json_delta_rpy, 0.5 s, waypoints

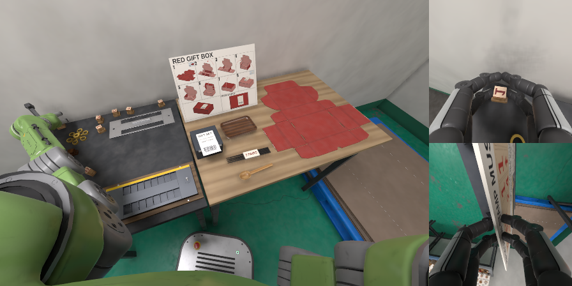R 22 -666 1004, 5 -37 -93, 85 50 -16, 0, tips 18 -7 145, 18 7 146, -18 7 146, -18 -6 146. L 531 851 873, 60 57 -56, 69 -73 1, 0, tips 18 8 143, 18 -5 142, -18 -18 146, -18 17 146. Base. Head 8 55. Camera 103 10 1455, 57 8 -82, 14 -99 0

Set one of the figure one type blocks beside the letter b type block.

{"right": {"position": {"x": -0.7, "y": -0.6, "z": 1.6}, "rotation": {"roll": 0.2, "pitch": 0.0, "yaw": 0.0}, "thumb": {"thumb_x": 0.0, "thumb_y": 24.6, "thumb_z": -15.8}, "index": {"index_x": 0.0, "index_y": -36.2, "index_z": -24.6}, "middle": {"middle_x": 0.0, "middle_y": -34.2, "middle_z": -21.2}, "ring": {"ring_x": 0.0, "ring_y": 37.9, "ring_z": -30.0}}, "left": {"position": {"x": -22.7, "y": -53.7, "z": 40.0}, "rotation": {"roll": -2.1, "pitch": 3.7, "yaw": -10.2}, "grip": 0.12, "thumb": {"thumb_x": 0.0, "thumb_y": 7.9, "thumb_z": 4.0}, "index": {"index_x": 0.0, "index_y": -10.5, "index_z": 4.9}, "middle": {"middle_x": 0.0, "middle_y": 3.5, "middle_z": 1.1}, "ring": {"ring_x": 0.0, "ring_y": -1.1, "ring_z": 1.0}}, "base": {"forward": 0.0, "left": 0.0, "turn_left": -0.1}}
